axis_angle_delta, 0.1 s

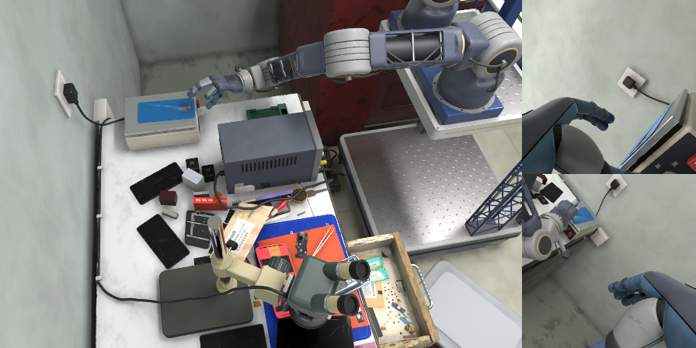R 585 -215 1025, 0 0 -100, 100 0 0, 81, tips 13 -10 103, 18 89 104, 3 90 105, -11 90 102. L 895 5 858, 80 25 -55, -52 -17 -84, 64, tips 12 0 104, 20 -77 106, 6 -77 105, -9 -34 56. Camera 885 840 1759, -10 -53 -84, -98 18 0

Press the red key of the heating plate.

right position: 0.0 0.0 0.0; rotation: -0.40 -0.86 0.30 0.1
left position: -0.5 -2.2 -0.9; rotation: 0.00 0.02 -1.00 3.5; gripper: 6.7; thumb: 0.0 0.1 0.1; index: 0.0 -0.1 0.0; middle: 0.0 -0.1 0.0; ring: 0.0 0.0 0.0
